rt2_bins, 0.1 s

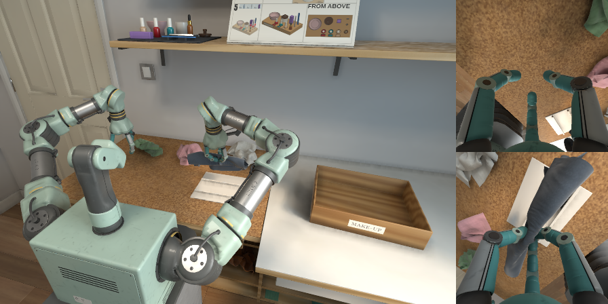R 511 -122 163, 31 0 -95, -95 4 -31, 7, tips 0 -16 145, 8 5 144, -7 5 144. L 511 297 149, 9 0 -100, 100 4 9, 44, tips 0 30 146, 26 -15 147, -26 -15 147. Base. Camera -329 -380 666, 85 22 -47, 25 -97 1

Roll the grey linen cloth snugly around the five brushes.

0 128 128 128 128 128 128 255 128 128 128 128 128 128 128 128 128 128 128 128 128 128 128 176 128 128 128 128 128 128 128 128 128 128 126 128
